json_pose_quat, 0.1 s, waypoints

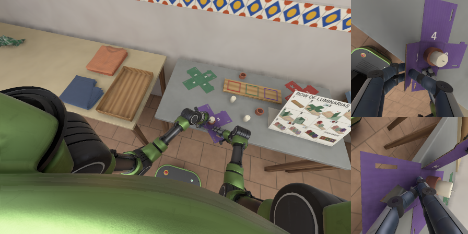R 491 -180 4, 43 58 -70, 41 56 72, 0, tips 0 20 141, 12 23 158, -12 25 158. L 488 -66 80, 14 -18 -97, 58 -78 23, 0, tips 0 6 139, 12 -10 143, -12 -9 143. Base. Camera 91 17 908, 43 12 -89, 27 -96 0
{"right": {"position": [0.491, -0.180, 0.004], "rotation": [0.123, 0.287, 0.875, 0.371], "gripper": 0.000, "thumb": [0.000, 0.020, 0.141], "index": [0.012, 0.023, 0.158], "middle": [-0.012, 0.025, 0.158]}, "left": {"position": [0.488, -0.066, 0.080], "rotation": [0.110, 0.942, 0.314, 0.037], "gripper": 0.000, "thumb": [0.000, 0.006, 0.139], "index": [0.012, -0.010, 0.143], "middle": [-0.012, -0.009, 0.143]}, "base": [0.000, 0.000, 0.000]}

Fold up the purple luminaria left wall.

{"right": {"position": [0.490, -0.179, -0.001], "rotation": [0.123, 0.292, 0.877, 0.361], "thumb": [0.000, 0.032, 0.130], "index": [0.012, -0.006, 0.150], "middle": [-0.012, 0.020, 0.158]}, "left": {"position": [0.512, -0.093, 0.100], "rotation": [0.025, 0.944, 0.329, 0.007], "thumb": [0.000, -0.002, 0.137], "index": [0.012, -0.001, 0.141], "middle": [-0.012, -0.001, 0.141]}}
